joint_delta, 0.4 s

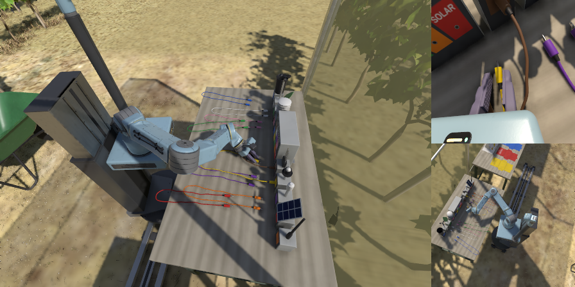R joints 47 77 65 116 68 -93 145, 637 -107 14, 65 -42 -63, -54 -84 0, 19. Torso joints 520. Camera 492 -643 812, -4 63 -77, 100 0 -6

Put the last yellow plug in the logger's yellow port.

R500501499500497501501481
